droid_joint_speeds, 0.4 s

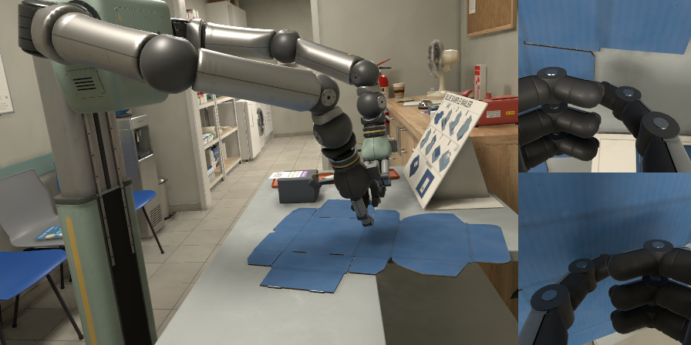R joints 73 17 -94 60 -52 -3 38, 676 -33 55, 21 33 -92, -7 94 32, 0, tips 0 0 145, 23 11 108, 0 11 108, -23 11 108. L joints 81 22 -107 53 -60 9 33, 675 201 50, 8 -13 -99, 2 99 -13, 0, tips 0 0 145, 23 -11 108, 0 -11 108, -23 -11 108. Torso joints 829. Base. Camera 825 -963 393, -38 90 -22, 92 37 -10

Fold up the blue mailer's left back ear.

[-0.14, -0.11, -0.06, -0.26, 0.15, 0.05, -0.14, 1.00, 0.000, 0.000, 0.000, 0.000, 0.000, 0.000, 0.000, 0.000, 0.000, 0.000, 0.000, 0.000, -0.15, -0.13, -0.04, -0.26, 0.13, 0.04, -0.10, 1.00, 0.000, 0.000, 0.000, 0.000, 0.000, 0.000, 0.000, 0.000, 0.000, 0.000, 0.000, 0.000, 0.000, 0.000, 0.000, 0.000]
